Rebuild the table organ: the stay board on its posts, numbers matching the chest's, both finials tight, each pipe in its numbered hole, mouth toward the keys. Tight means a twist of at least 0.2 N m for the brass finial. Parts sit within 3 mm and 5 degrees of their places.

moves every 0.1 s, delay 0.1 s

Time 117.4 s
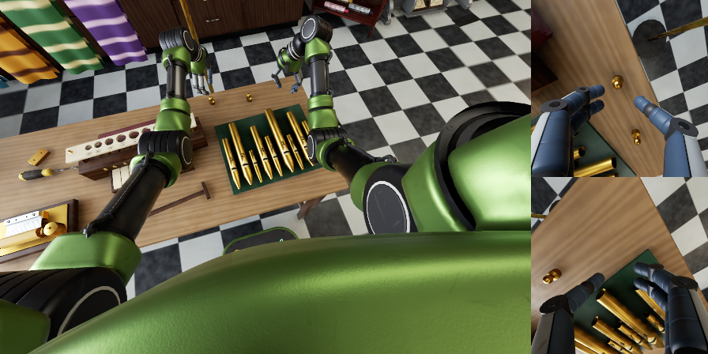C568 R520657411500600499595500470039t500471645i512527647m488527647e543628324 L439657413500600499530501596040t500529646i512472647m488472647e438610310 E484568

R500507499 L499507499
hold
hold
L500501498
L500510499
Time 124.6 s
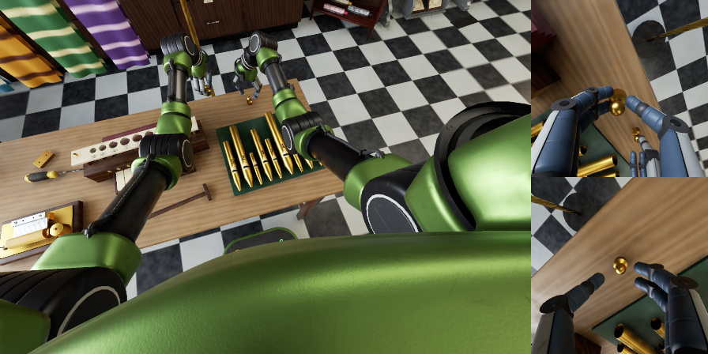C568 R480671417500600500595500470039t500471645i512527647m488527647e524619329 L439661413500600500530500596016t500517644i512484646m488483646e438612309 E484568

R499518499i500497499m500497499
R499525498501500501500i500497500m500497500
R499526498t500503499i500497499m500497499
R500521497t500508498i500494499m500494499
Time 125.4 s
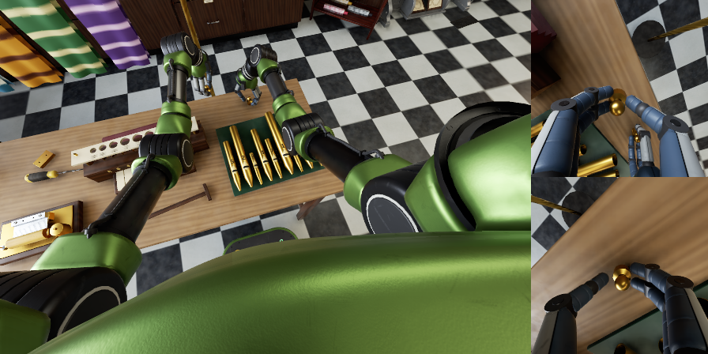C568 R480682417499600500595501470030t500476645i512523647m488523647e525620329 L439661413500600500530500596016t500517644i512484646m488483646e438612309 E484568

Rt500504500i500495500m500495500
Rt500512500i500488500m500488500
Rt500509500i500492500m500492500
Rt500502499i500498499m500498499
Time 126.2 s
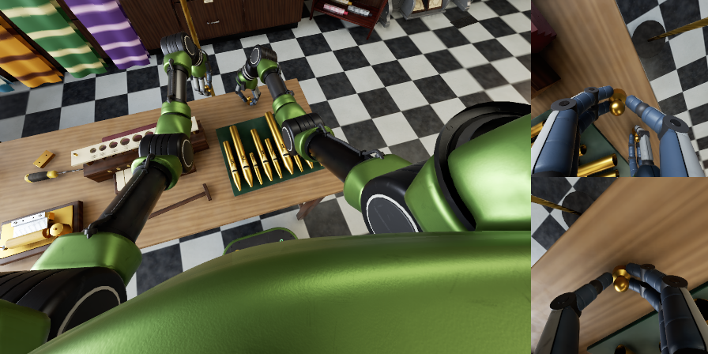C568 R480682417499600501595501470016t500483645i512517646m488516646e525620329 L439661413500600500530500596016t500517644i512484646m488483646e438612309 E484568

R500500498
R500499498
hold
hold
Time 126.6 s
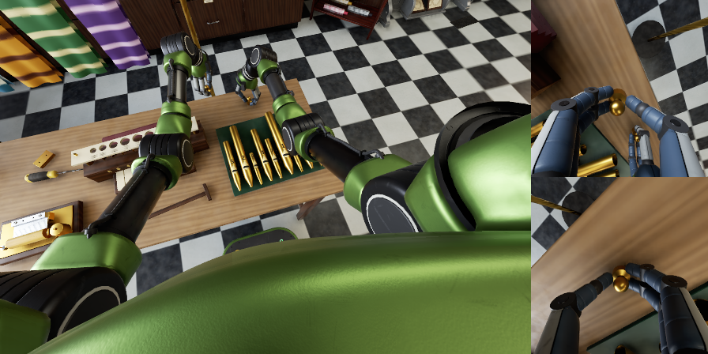C568 R480682417499600501595501470016t500483645i512516646m488516646e525620329 L439661413500600500530500596016t500517644i512484646m488483646e438612309 E484568

R500483498 L482495487500497500500
R498467497500498500500 L464491475500493500500
R488457490500492500500 L449488465500489500500
R477458480500486499500 L445487461500488500500
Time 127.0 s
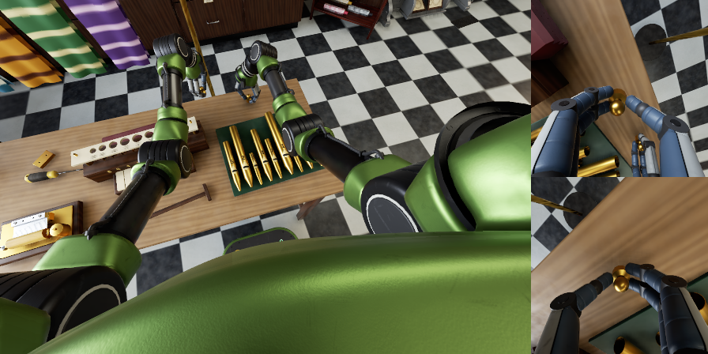C568 R479675416499600501596501473016t500483645i512516646m488516646e524620328 L429659407500600500524500597016t500517644i512484646m488483646e434618304 E484568

R468465472500481499500 L444486461500488500500
R464471468500478500500 L444487461500488500500
R462475467500476500500 L444487462500488500500
R461476467499475500500 L445487462499488500500
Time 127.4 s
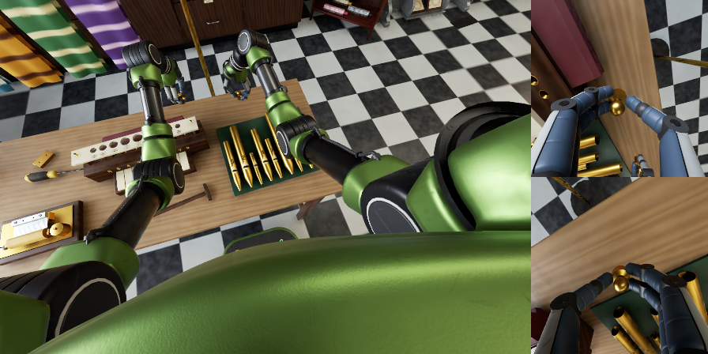C568 R469665408500600501600500492016t500483645i512516646m488516646e521621327 L413655396500600501511499599016t500516644i512484646m488483646e429624298 E484568

R461475467499475500500 L445487462499488500500
R461475466499475500500 L445487462499487500500
R461476466500476500500 L444487462499487500500
R461476466500476500500 L445487462499488500500
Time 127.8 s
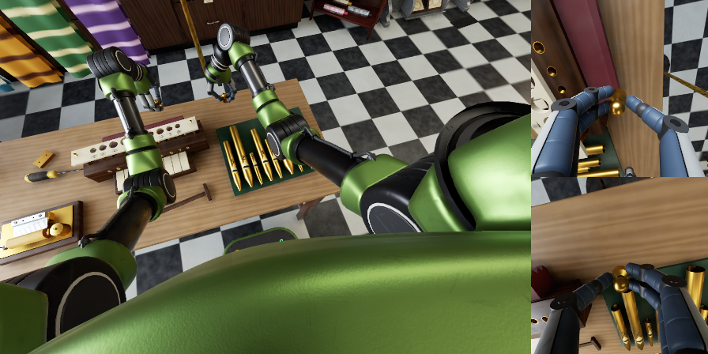C568 R456657397500600500598500521016t500483645i512516646m488516646e514619326 L395651384500600500497500600016t500516644i512484646m488483646e422629291 E484568

R461476466499476500500 L445487462500488500500
R461476466499475500500 L445486462500488501500
R461476466499475501500 L445486462500488501500
R461476466500475501500 L445486462499488501500
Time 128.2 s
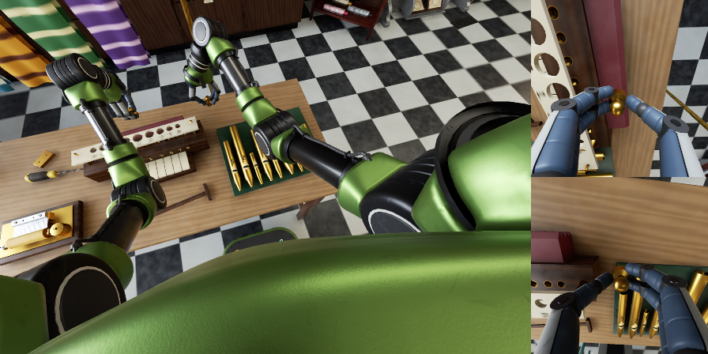C568 R443650386500600500588500548016t500483645i512516646m488516646e506615325 L376647372500600501483499599016t500516644i512484646m488483646e415631286 E484568

R462476466500476500500 L445487463499488500500
R462476466500476500500 L445487463499488500500
R462476466499476500500 L446487463500488500500
R464477468499477500500 L446486462500488500500
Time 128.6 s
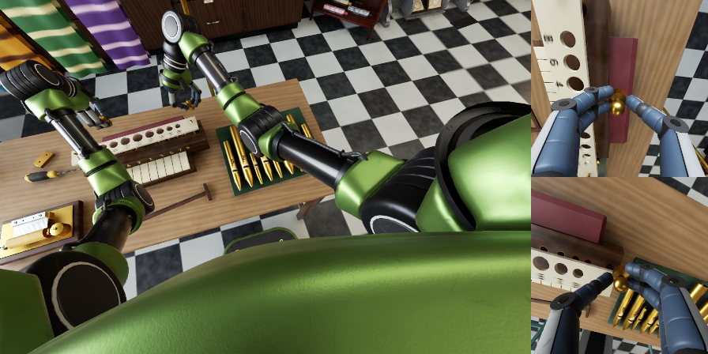C568 R429642376500600500571500570016t500483645i512516646m488516646e498608323 L357644360501600500470500595016t500516644i512484646m488483646e407630282 E484568

R475483477499483500500 L446486462500487501500
R487490487 L445486462500487501500
L446486462499488501500
L449487465499489500500
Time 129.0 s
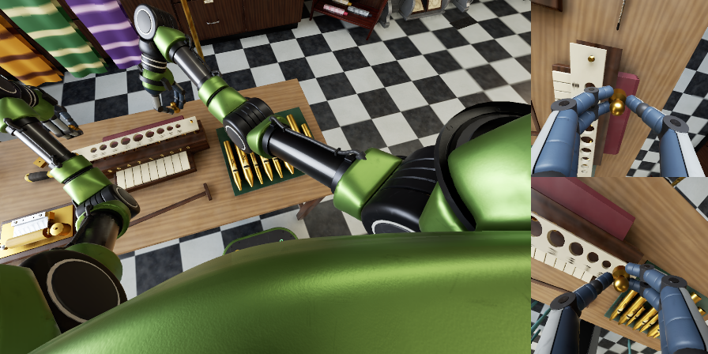C568 R421637369500600499557500582015t500483645i512516646m488516646e490601322 L339640348500600500456500590016t500516644i512484646m488483646e399628278 E484568

L464489475500492500500
L481494485
L494496494500498501500
L500498498
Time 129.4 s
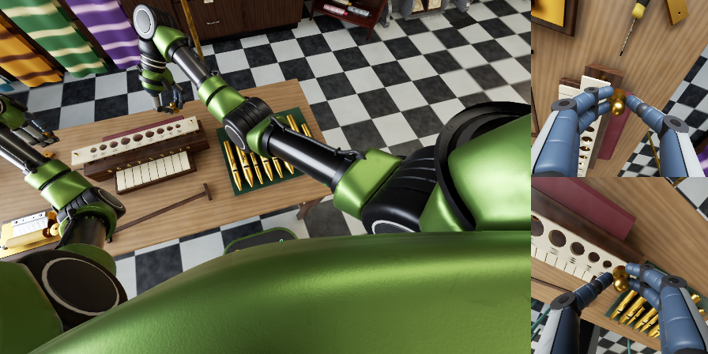C568 R421637369500600499557501582015t500483645i512516646m488516646e490600322 L327637340501600500448500586016t500516644i512484646m488483646e392625276 E484568

hold
hold
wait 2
R502499499 L503498500
R503499499 L504498500
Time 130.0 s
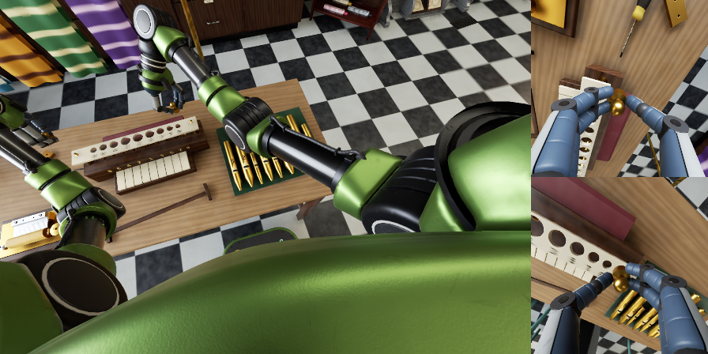C568 R421637369500600499557501582015t500483645i512516646m488516646e490600322 L327637340500600500448500585016t500516644i512484646m488483646e392625276 E484568

hold
hold
hold
hold
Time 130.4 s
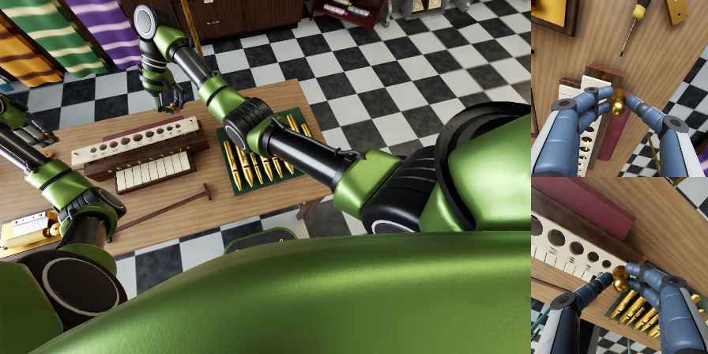C568 R421637369500600499557501582015t500483645i512516646m488516646e490601322 L327637340500600500448500585016t500516644i512484646m488483646e392625276 E484568

B498498500
B492489500
B484478500
B480472501
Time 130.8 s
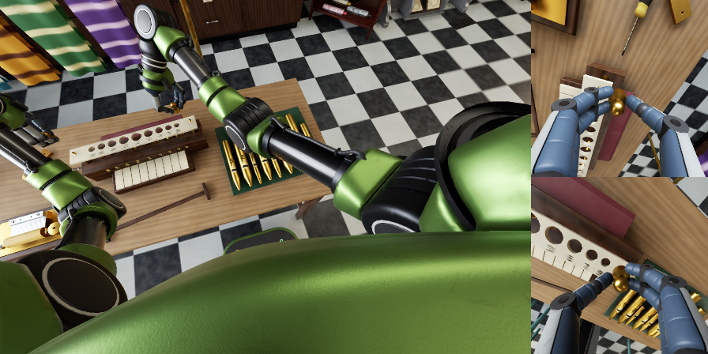C568 R422638369500600499557501582015t500483645i512516646m488516646e491601322 L328638340501600500448501585016t500516644i512484646m488483646e393625276 E484568

B482476500
B490486500
R496501501500500500500
Li500508498m500510496
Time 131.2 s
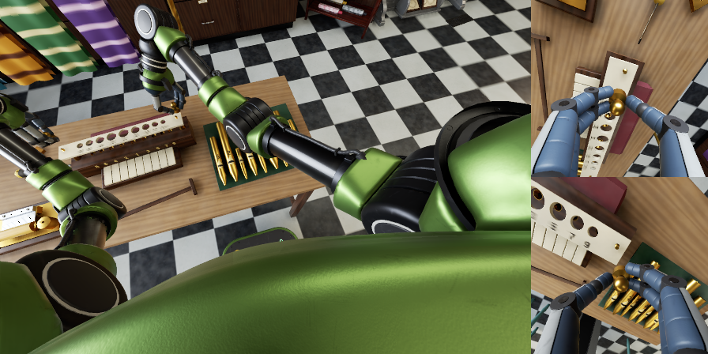C568 R420636370499600499557501582015t500483645i512516646m488516646e486601324 L326635341499600500448499585016t500516644i512484646m488483646e388625277 E484568

hold
hold
hold
hold
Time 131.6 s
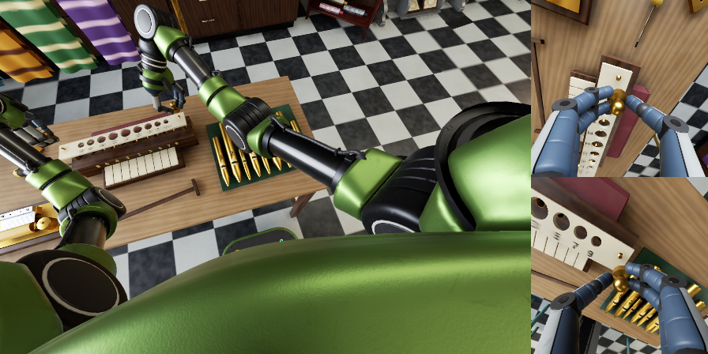C568 R422637369499600499557501582015t500483645i512516646m488516646e491601322 L328637340500600500448500585016t500517644i512484646m488484646e393625276 E484568

hold
hold
hold
hold
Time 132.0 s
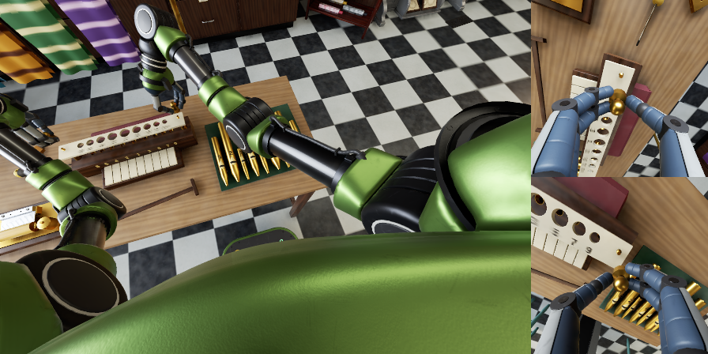C568 R421637369499600499557501582015t500483645i512516646m488516646e490601322 L327637340500600500448500585016t500517644i512484646m488484646e392625276 E484568

hold
hold
R501509498 L501509499
R500519499501500500500 L499520500
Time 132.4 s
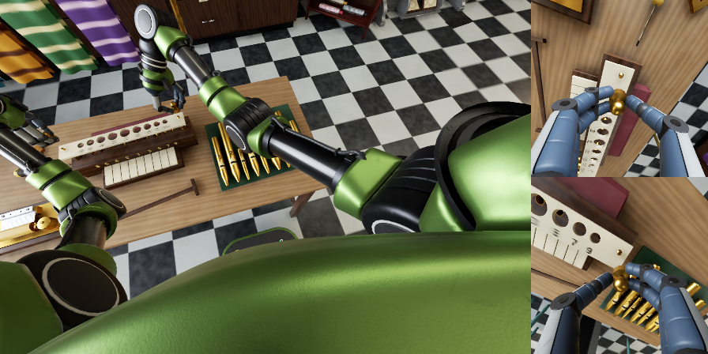C568 R421638369499600499557501582016t500483645i512516646m488516646e490601322 L327637340500600500448500585016t500517644i512484646m488484646e392625276 E484568

R499525498 L499527499500499500500
R500523499 L500524499
R501514499 L501515499
R502507499 L502506499
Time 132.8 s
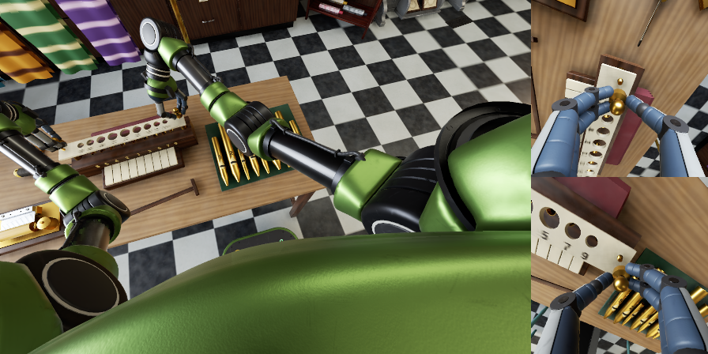C568 R421646369500600500557500582016t500483645i512516646m488516646e491603321 L327646340500600500447501585016t500517644i512484646m488484646e394628274 E484568

hold
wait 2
L501499499
R500499500 L499499499501500501500
R498499501 L497500498
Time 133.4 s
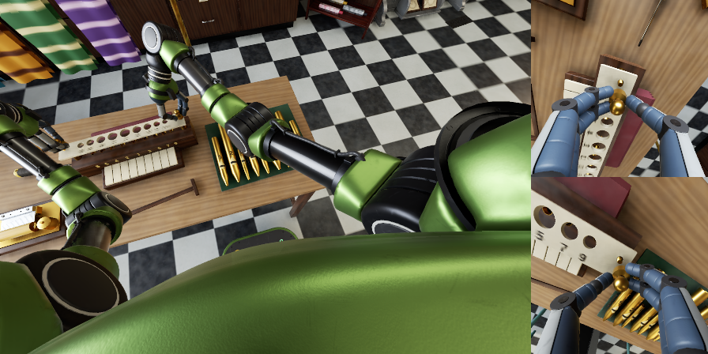C568 R421646369500600500557500582016t500483645i512516646m488516646e491603321 L327646340500600500447500585016t500517644i512484646m488484646e394628274 E484568

R496500502500500501500 L495500497501500502500
R495500502500500502500 L495500496
R496500502 L495500496501500502500
R496500502 L495500497
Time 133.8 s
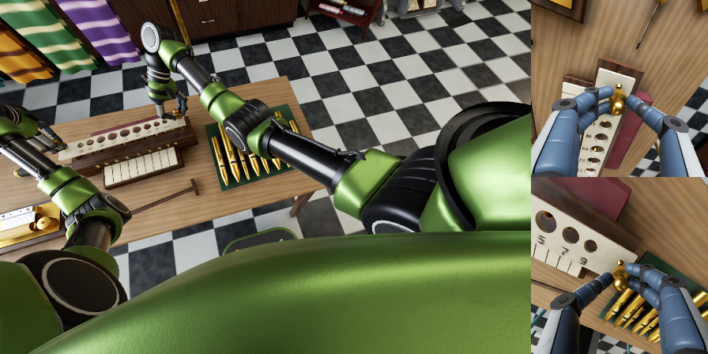C568 R419647370499600500557501582016t500483645i512516646m488516646e490601322 L325647340499600501447499585016t500517644i512484646m488484646e394629273 E484568

R498500501501500501500 L497501498
R499501500 L499501498
R501502499 L500502499
R501502499500500501500 L501502499
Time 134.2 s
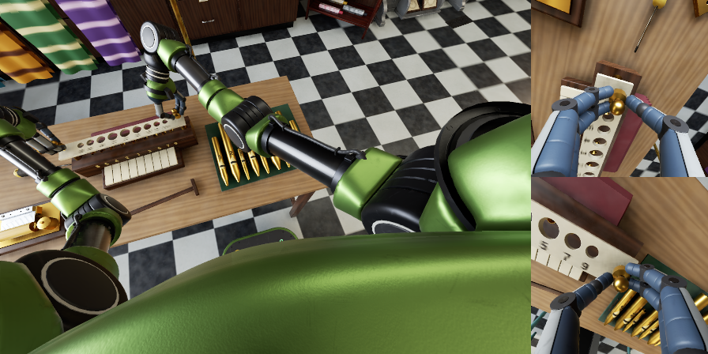C568 R418648371498600500557501582016t500483645i512516646m488516646e489600322 L323648339498600501447497585016t500517644i512484646m488484646e394629272 E484568

R502503499 L501503499
R502504499 L501504499
R502505499 L501505499
R501499499 L501498499m500509498
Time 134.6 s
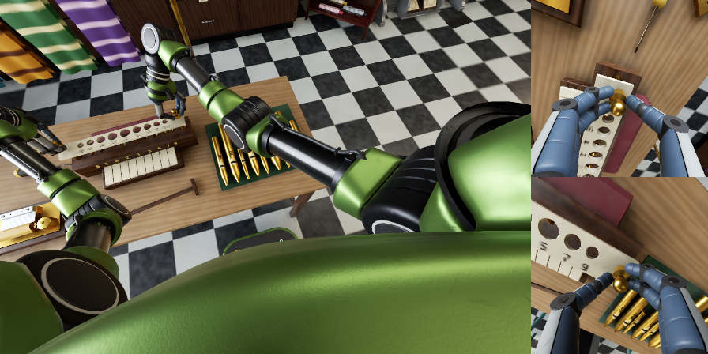C568 R417648371497600501557501582015t500483645i512516646m488516646e489600323 L323648339497600502447497585016t500517644i512484646m488484645e394629273 E484568

hold
hold
R502499499
hold
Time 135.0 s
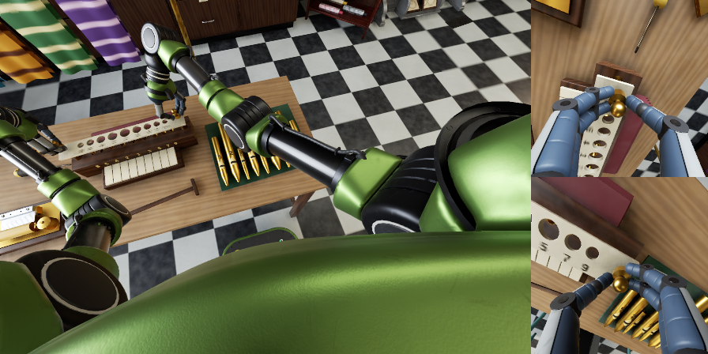C568 R417648371497600500557501582015t500483644i512516646m488516646e489600323 L323648339498600501447498585016t500516644i512484646m488484646e394629272 E484568

hold
R504496498 L503495500
R506494496 L505493501
R509494494 L509492502
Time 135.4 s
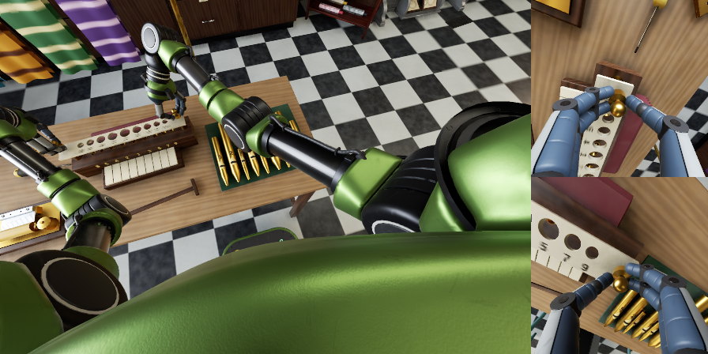C568 R418648371497600500557501582015t500483644i512516646m488516646e490601322 L324648339497600501447498585016t500516644i512484646m488484646e394629272 E484568

R510496493 L511494503
R509497494 L510497502
hold
hold
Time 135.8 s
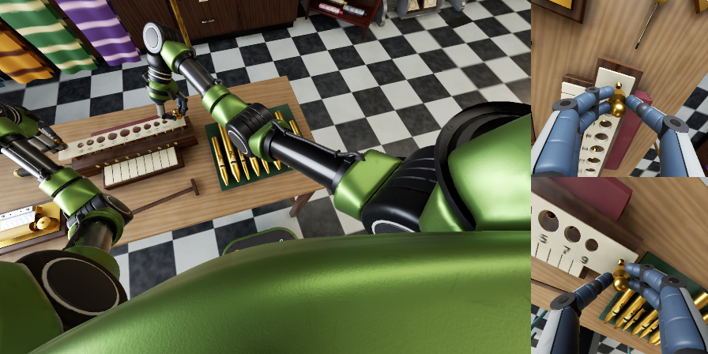C568 R420646369497600500557501582015t500483644i512516646m488516646e491604321 L326646340497600501447497585016t500516644i512484646m488484646e395629273 E484568

hold
R501499499
hold
R500499500i500490496m500492498 L500498499
R499499501499501500500 L498499498501501500500
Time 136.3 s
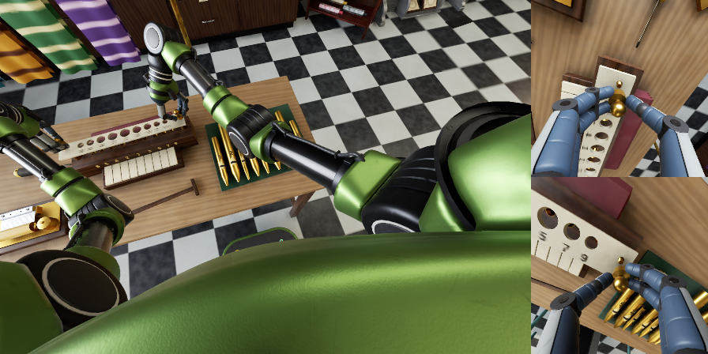C568 R421647369497600500557501582015t500483644i512516646m488516646e492605321 L326646340498600501447498585016t500516644i512484646m488484646e395629273 E484568

R497499502499502501500 L496499497
R496500503499503501500 L495500496501500499500
R496501503499503501500 L495500496
R496500503 L495500496500500499500
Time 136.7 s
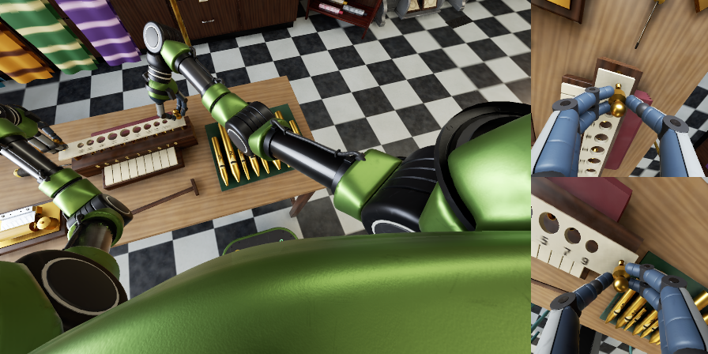C568 R419647370497600499559503581015t500483644i512516646m488516647e491602322 L325647340498600502448497585016t500516644i512484646m488484646e394629272 E484568

R497500502499502501500 L496500496
R499501501 L498501497
R500502500 L500502498
R502502499 L501502499
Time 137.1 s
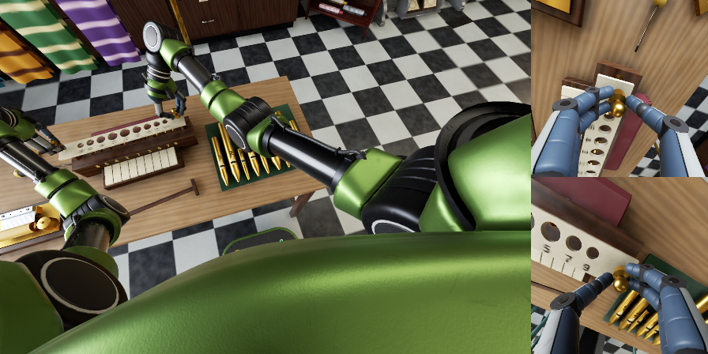C568 R418647371496600498561504579015t500483644i512516646m488516647e490600323 L323647339499600502448498585016t500516644i512484646m488484646e393629272 E484568

R502502499 L502502500
R502503499 L502503500
R502505499 L502503500
R502499499 L501498499
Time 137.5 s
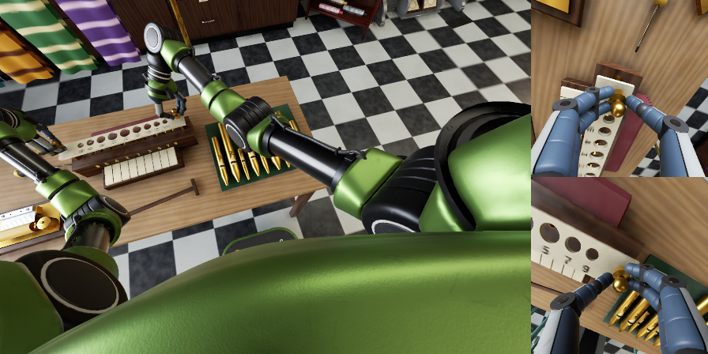C568 R417648371496600498561504579015t500483645i512516646m488516646e490600323 L323648339499600502448498585016t500516644i512484646m488484646e394629272 E484568

hold
hold
hold
hold
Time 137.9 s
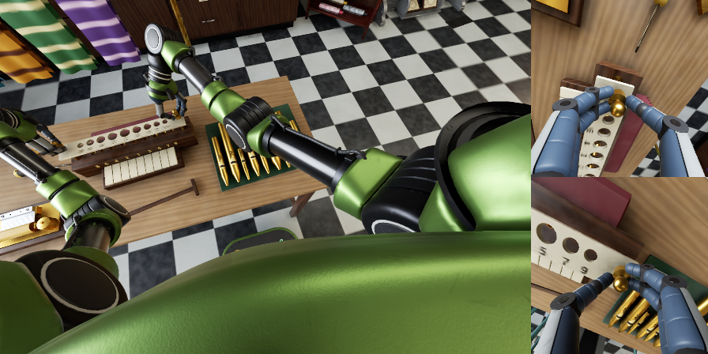C568 R418649371496600498561504579016t500483644i512516646m488516647e491601322 L323649339499600502448498585016t500516644i512484646m488484647e394629271 E484568

Li500508497m500510496
hold
R503497498 L503497501
R505494497 L505493502
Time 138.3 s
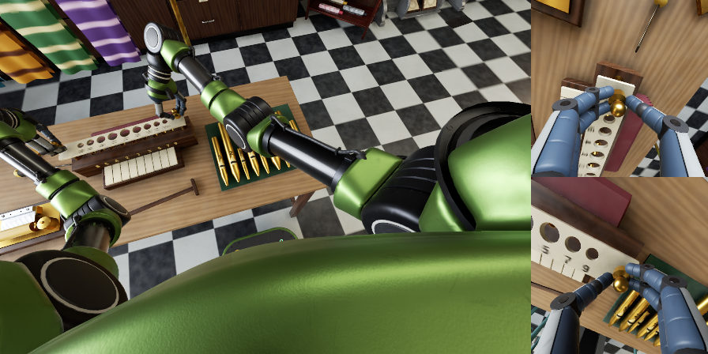C568 R418648371496600498561504579015t500483644i512516646m488516647e490601323 L323648339499600502448498585015t500516644i512484646m488484646e394629272 E484568

R508494495 L508492503
R511495493 L511494504
R510497494 L510496503
L507498502
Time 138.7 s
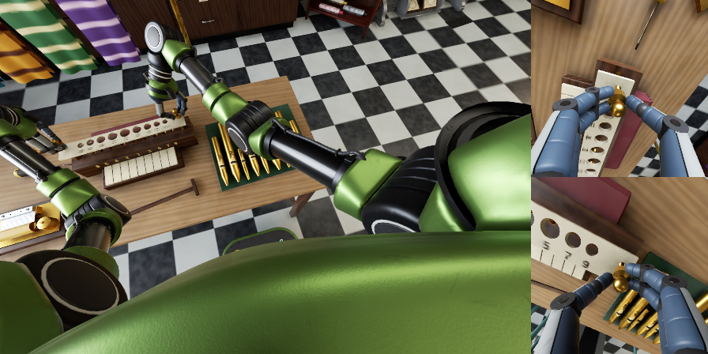C568 R419647370496600498561504579015t500483644i512516646m488516647e492603322 L325647340499600502448498585015t500516644i512484646m488484646e394629273 E484568

hold
hold
Rm500491496
hold
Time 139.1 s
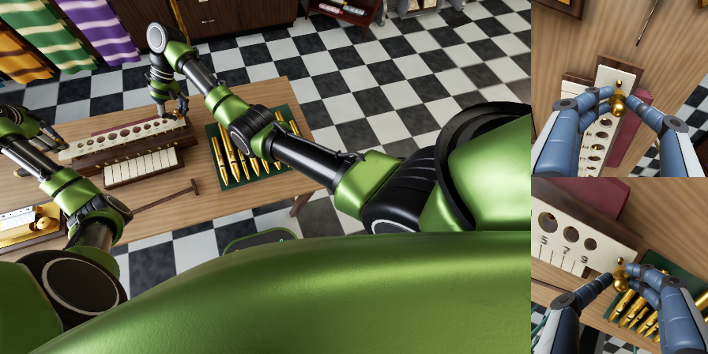C568 R420646369496600498561504579015t500483644i512516646m488516647e492605321 L326647340499600502448498585015t500516644i512484646m488484646e395629273 E484568

R501499499 L501498499
R499499500 L500498498501500500500
R497500501 L499498498
R495500502 L498499497
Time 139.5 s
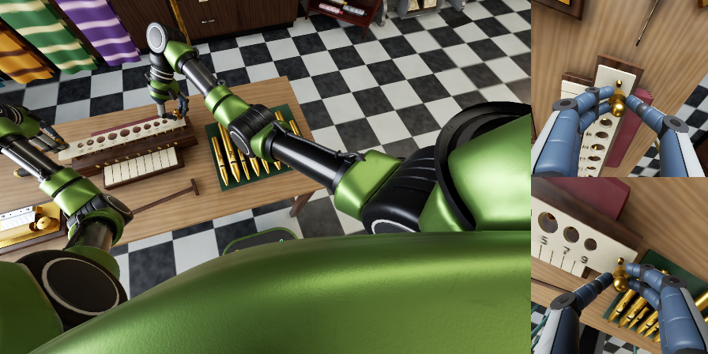C568 R420647369496600498561504579015t500483644i512516646m488516646e492605321 L326647340499600502448498585015t500516644i512484646m488484646e395629273 E484568

R495500502 L497499497
R496500502501499500500 L497499497501500501500
R497500502 L497498497
R499500501 L496499497
